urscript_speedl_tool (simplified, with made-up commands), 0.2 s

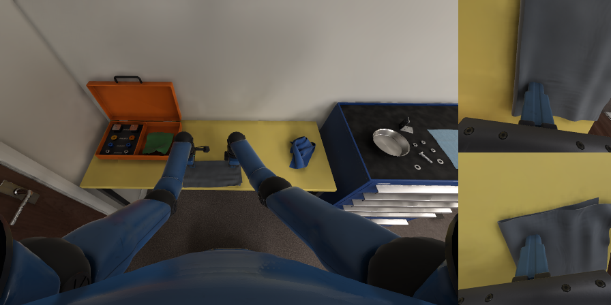R 18 872 476, -6 100 0, 0 0 -100, 0. L -192 872 477, 0 100 0, 0 0 -100, 0. Base. Head 0 57. Camera 887, 0 84 54, 100 0 0

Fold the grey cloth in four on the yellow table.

right: speedl(in_tool([-0.001, -0.012, -0.002, 0.00, 0.00, 0.00]), a=5)
right: rq_move(255)
left: speedl(in_tool([0.000, -0.018, 0.001, 0.00, 0.00, 0.00]), a=5)
left: rq_move(255)
set_base([0.000, 0.000, 0.00])
set_head([0.00, 0.00])
